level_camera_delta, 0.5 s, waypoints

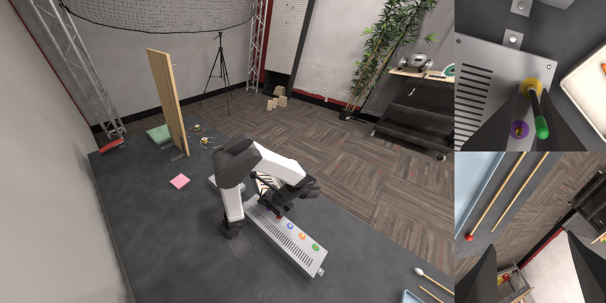R 600 480 -34, 59 67 45, -15 -46 87, 75. L 144 592 391, -24 95 22, 69 1 73, 24. Camera 656, 0 64 77, 100 0 0

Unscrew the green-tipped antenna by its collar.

R500500500500500500500 L498502500499597499500
